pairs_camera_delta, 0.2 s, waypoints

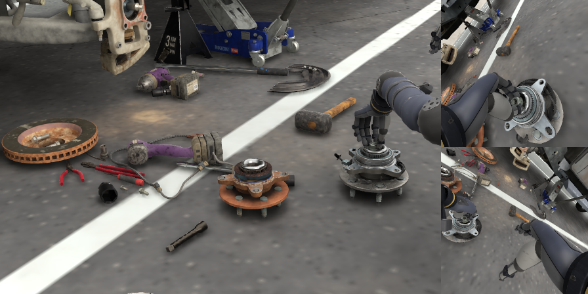R 605 -244 1657, 5 91 41, -68 -27 68, 96, tips 15 -12 123, 21 106 124, 4 106 125, -13 107 122, -28 104 102. L 414 -13 1703, 5 91 41, 19 40 -90, 17, tips 16 -29 124, 21 -60 125, 4 -62 125, -12 -56 122, -27 -58 109. Camera 853, -5 -91 -41

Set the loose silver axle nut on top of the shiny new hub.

R: position x=+0 y=+0 z=+0 | L: position x=+0 y=+1 z=+0 rotation rx=-0.1 ry=+0.0 rz=-0.1 grip=-3 thumb thumb_x=+0 thumb_y=+0 thumb_z=+0 ring ring_x=+0 ring_y=+0 ring_z=+0 little little_x=+0 little_y=+0 little_z=+0
